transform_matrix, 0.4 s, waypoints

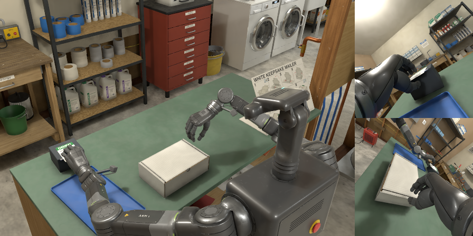R 537 -146 985, 3 20 -98, 16 96 21, 16, tips 15 31 124, 21 63 125, 4 63 125, -13 63 122, -27 65 109. L 784 316 938, 84 1 -55, -55 -1 -84, 28, tips 15 -26 124, 21 -69 126, 4 -68 125, -12 -69 122, -28 -71 109. Base. Camera -368 648 1869, 67 -51 -54, -60 -80 1
right matrix: -0.986 0.163 0.033 0.537 0.166 0.965 0.204 -0.146 0.001 0.207 -0.978 0.985; gripper: 0.016; thumb: 0.015 0.031 0.124; index: 0.021 0.063 0.125; middle: 0.004 0.063 0.125; ring: -0.013 0.063 0.122; little: -0.027 0.065 0.109
left matrix: 0.013 -0.546 0.838 0.784 -1.000 -0.010 0.009 0.316 0.004 -0.838 -0.546 0.938; gripper: 0.028; thumb: 0.015 -0.026 0.124; index: 0.021 -0.069 0.126; middle: 0.004 -0.068 0.125; ring: -0.012 -0.069 0.122; little: -0.028 -0.071 0.109
base: 0.000 0.000 0.000

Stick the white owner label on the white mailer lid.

right matrix: -0.986 0.163 0.034 0.537 0.166 0.965 0.205 -0.146 0.001 0.208 -0.978 0.985; gripper: 0.017; index: 0.022 0.063 0.125; middle: 0.004 0.062 0.125; little: -0.028 0.065 0.109
left matrix: 0.013 -0.515 0.857 0.790 -1.000 -0.006 0.012 0.316 -0.001 -0.857 -0.515 0.939; gripper: 0.014; thumb: 0.015 -0.033 0.124; index: 0.021 -0.060 0.126; middle: 0.004 -0.062 0.125; ring: -0.012 -0.062 0.122; little: -0.028 -0.062 0.110
base: 0.000 -0.001 0.000
